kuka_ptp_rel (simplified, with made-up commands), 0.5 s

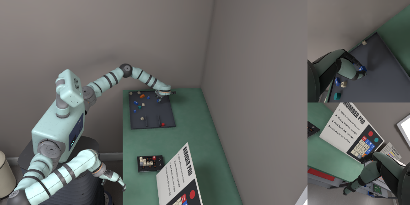R joints 78 104 -43 136 -120 89 -146, 420 -281 224, 0 0 -100, 100 0 0, 81, tips 13 -10 103, 18 89 104, 3 90 105. L joints 98 81 -118 71 -126 107 -78, 459 601 36, -3 5 -100, 62 -79 -6, 5, tips 13 -27 104, 13 -51 105, 5 -37 55. Torso joints 200. Camera 723 -985 1331, -14 76 -63, 98 21 3

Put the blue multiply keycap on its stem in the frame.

L: PTP_REL {A1 2.10, A2 -3.51, A3 1.95, A4 5.26, A5 6.02, A6 17.38, A7 18.36}
L: GRIP(0.0)
L: SET_middle({middle_x 0.1, middle_y -0.1, middle_z -1.2})
